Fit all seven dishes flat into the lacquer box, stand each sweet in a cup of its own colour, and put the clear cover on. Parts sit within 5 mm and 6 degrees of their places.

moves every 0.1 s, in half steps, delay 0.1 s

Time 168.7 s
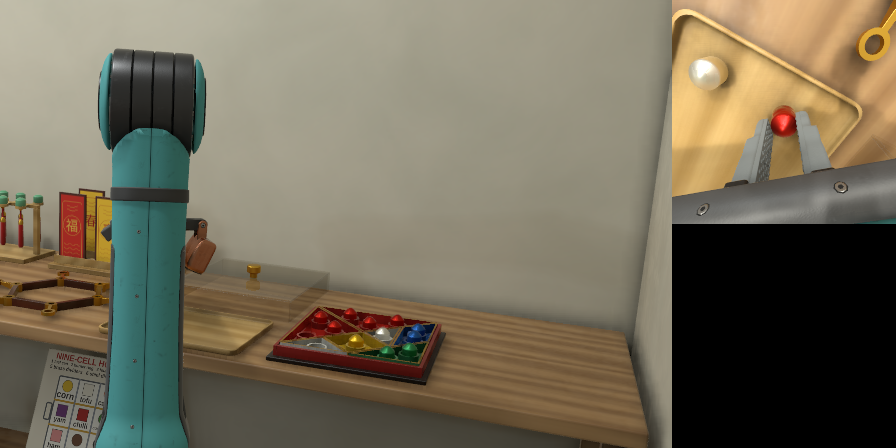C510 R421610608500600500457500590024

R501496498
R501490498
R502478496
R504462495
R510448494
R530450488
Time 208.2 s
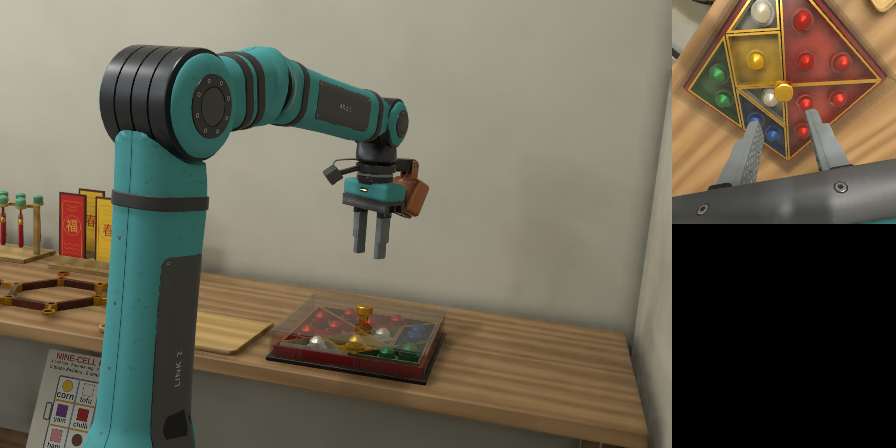C510 R520573587500600500435500576042

done
